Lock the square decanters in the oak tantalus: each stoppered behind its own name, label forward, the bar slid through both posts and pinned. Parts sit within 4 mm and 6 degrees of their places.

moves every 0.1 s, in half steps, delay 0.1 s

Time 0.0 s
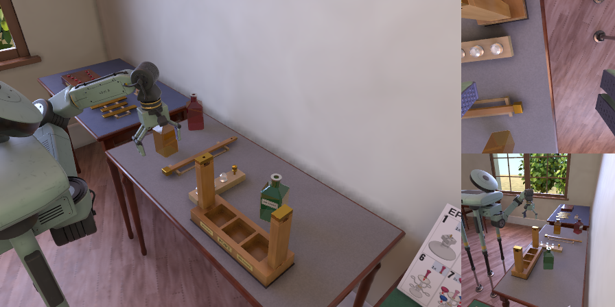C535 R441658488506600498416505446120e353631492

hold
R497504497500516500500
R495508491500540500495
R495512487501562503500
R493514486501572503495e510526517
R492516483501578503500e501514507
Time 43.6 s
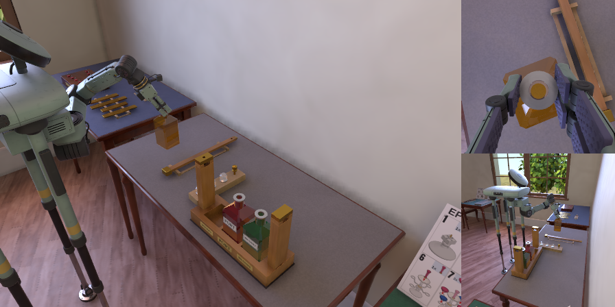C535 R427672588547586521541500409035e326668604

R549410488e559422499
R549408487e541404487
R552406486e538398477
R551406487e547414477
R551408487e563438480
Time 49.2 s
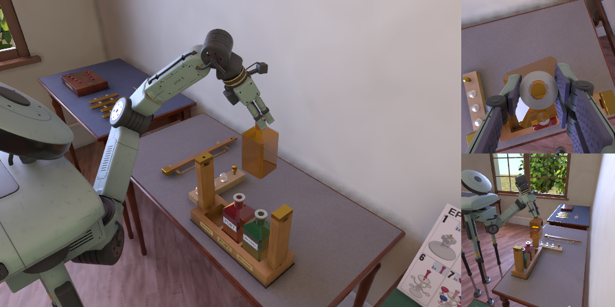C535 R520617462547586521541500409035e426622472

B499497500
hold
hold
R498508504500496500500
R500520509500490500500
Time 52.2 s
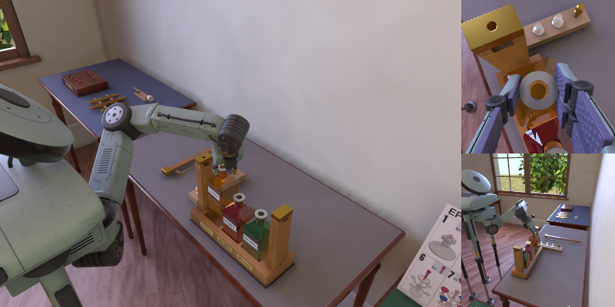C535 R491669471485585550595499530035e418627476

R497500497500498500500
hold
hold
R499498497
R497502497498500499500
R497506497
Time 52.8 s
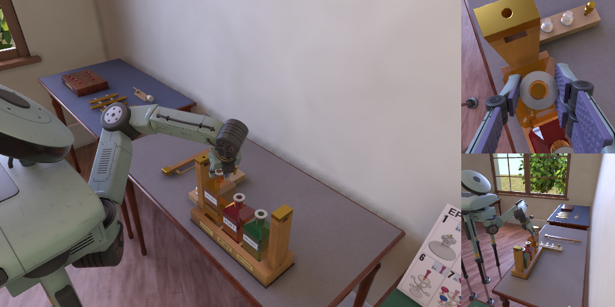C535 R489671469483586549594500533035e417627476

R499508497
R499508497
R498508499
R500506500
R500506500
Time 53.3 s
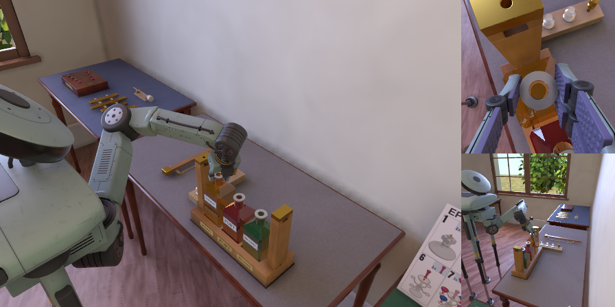C535 R489674469483586548594500534035e417629477

R501508498500502500500
R500508500
R500508500
R499508497
R499508497
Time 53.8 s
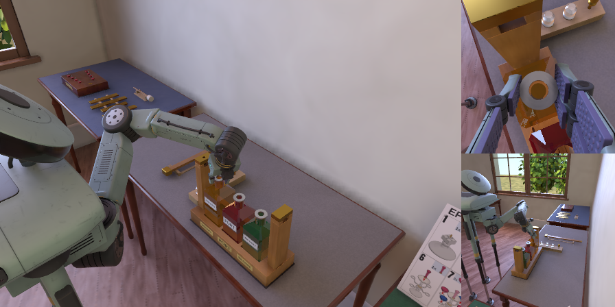C535 R489677469484586548594500533035e417631478

R501506498
R500506500
R500506500
R500508500
R501508498e500498500
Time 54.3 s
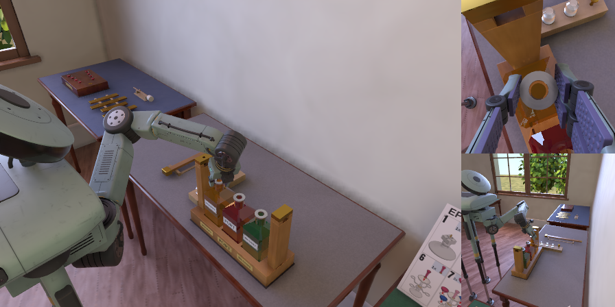C535 R489680469484586548594500533035e417632478

R499508497e500498500
R498506499
R500506500
hold
R501496498
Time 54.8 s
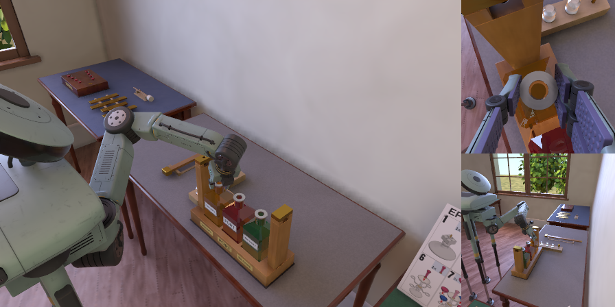C535 R489682469483586548594500533035e417633479

hold
hold
hold
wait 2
R498500499500500500520
hold
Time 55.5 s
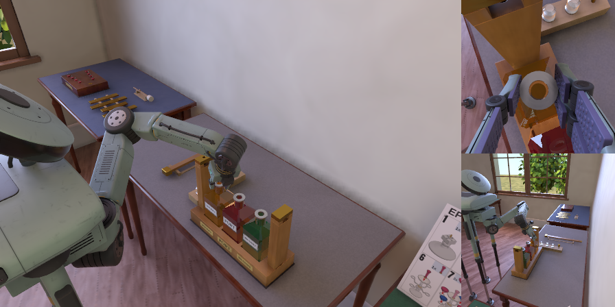C535 R489683469484586548594500533035e417633479

hold
hold
hold
hold
R501498498
R503480493
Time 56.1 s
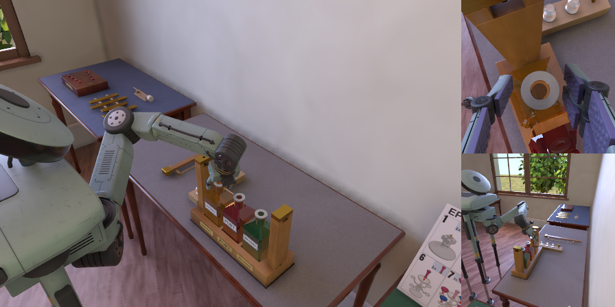C535 R489682469484586548594500533056e417633479

R506458487
R507442494500506500500
R507432503500516500500
R505432519502524501500e480482491
R504432532502532501500e467488495
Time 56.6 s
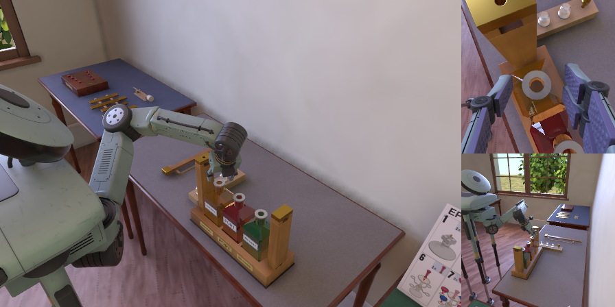C535 R490671468486586549596500527056e418629477

R499440543502534501500
R491452551502532501500
R481470555502528501500
R470484563503524499497
R462504573503522499500e429534508
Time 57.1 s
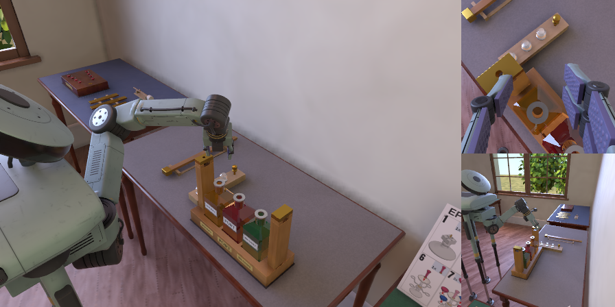C535 R488656480501586551600500498056e407630478

R457520584502522501500e411522494
R455534588502524501500e408528491
R457542584503526499500e418552499
R461552570503528499500e427570503
R464558554503528499500e433574499
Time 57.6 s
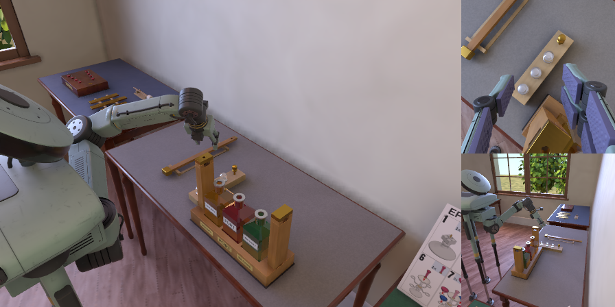C535 R477662502513585551597500476053e384641478

R464566532503530499500e434572491
R466572514500532500497
R467582495500534500500
R471588481503536499500
R480592470501534498500e446582470
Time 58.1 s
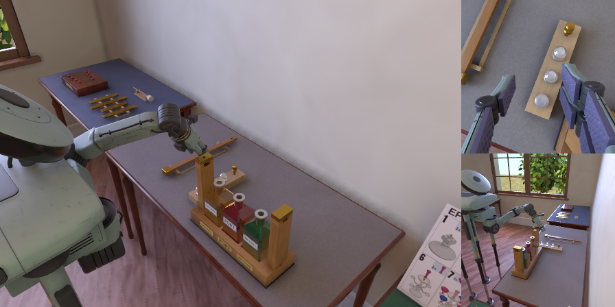C535 R467681509528584546586500448050e366662475

R489596465500532500500
R498582475500522500500
R504568486500514500500
R504540495
R501514498
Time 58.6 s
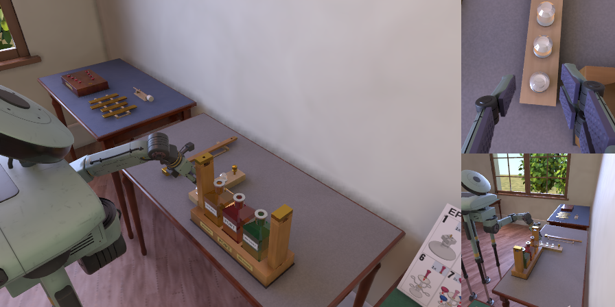C535 R465704502539583539570501429050e356682468

hold
hold
R503514503498500499500
R506528507498502499497
R508536508
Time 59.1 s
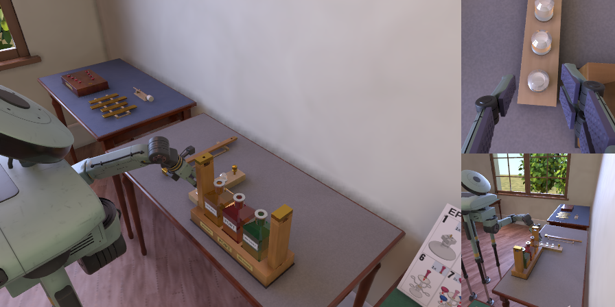C535 R465707502539584538570500428050e356684468

R508536508500500500493
R508534508
R507528505
R504518502
hold
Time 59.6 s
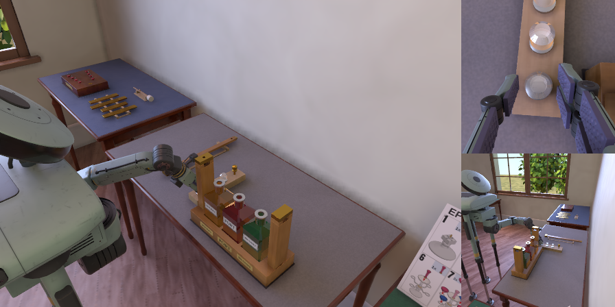C535 R467717504540584538569500428043e357689468

hold
R500498500500500500474
hold
hold
hold
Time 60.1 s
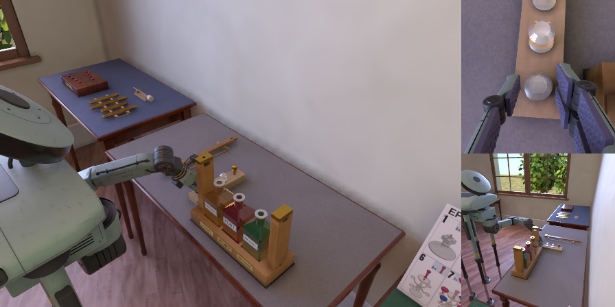C535 R468717505540584538569500428036e357690468

hold
hold
R500498500
R500480500e503480503
R500462500
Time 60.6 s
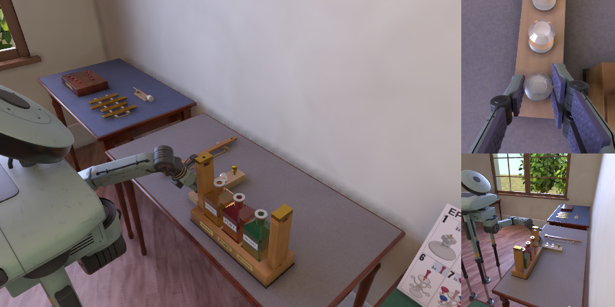C535 R468717505540584538569500428029e357690468

R498458499
R498458499
R498446499
R499428497500502500500
R498412495
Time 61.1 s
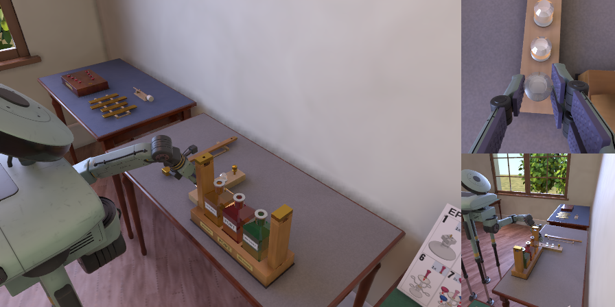C535 R467705504540584538569500428029e358682470

R499400493500502500500
R500392489500502500500
R501390487500502500500e517428507
R505392485500504500500e518424503
R511394481e524426504
